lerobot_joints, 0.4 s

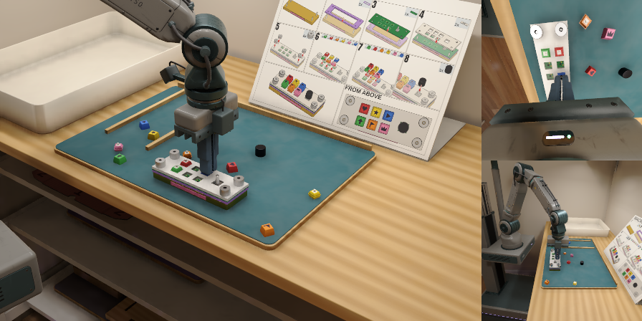R joints 14 20 -21 109 9 53 41, 452 -239 835, 0 0 -100, 99 17 0, 3. Torso joints 345. Camera -167 -991 1428, 58 63 -52, 73 -68 0
{"j1.pos": 13.8, "j2.pos": 20.1, "j3.pos": -21.4, "j4.pos": 108.6, "j5.pos": 9.1, "j6.pos": 53.1, "j7.pos": 40.8, "grip.pos": 3, "t1.pos": 344.9}

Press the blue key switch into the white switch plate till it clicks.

{"j1.pos": 13.8, "j2.pos": 21.0, "j3.pos": -21.3, "j4.pos": 108.9, "j5.pos": 9.1, "j6.pos": 52.3, "j7.pos": 40.8, "grip.pos": 0, "t1.pos": 344.5}
